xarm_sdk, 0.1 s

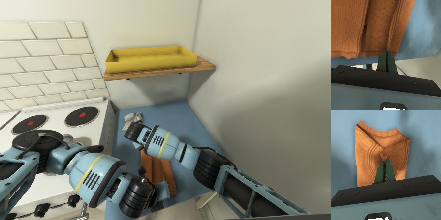R 517 56 838, 30 -24 -92, 41 -84 36, 4. L 284 -12 827, 20 -41 -89, 15 -88 45, 3. Base. Head -3 40. Camera 157 -4 1397, 76 -4 -65, -5 -100 0
right.set_servo_cartesian([516.6, 55.8, 838.3, 158.8, -8.9, 29.3])
right.set_gripper_position(30)
left.set_servo_cartesian([284.3, -11.9, 827.1, 153.4, -6.9, 12.9])
left.set_gripper_position(20)
base.move(0.0, 0.0, 0.0)
head.move(-2.8, 40.2)

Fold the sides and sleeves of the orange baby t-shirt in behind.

right.set_servo_cartesian([515.8, 59.9, 838.3, 158.8, -8.9, 29.3])
right.set_gripper_position(47)
left.set_servo_cartesian([282.6, -6.8, 827.1, 153.4, -6.8, 12.8])
left.set_gripper_position(36)
